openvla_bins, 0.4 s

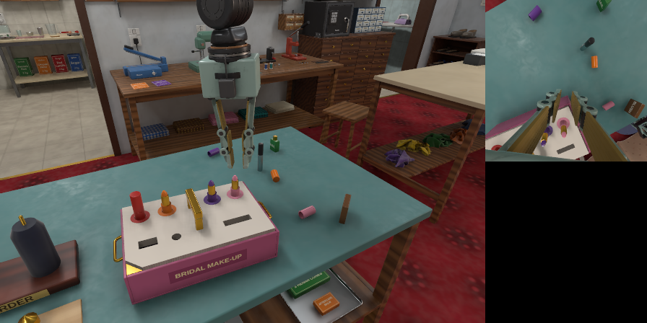R -11 -11 718, 6 88 48, 99 1 -16, 27. Camera 478, 0 -86 -50

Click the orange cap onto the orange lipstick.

183 128 177 158 98 119 39
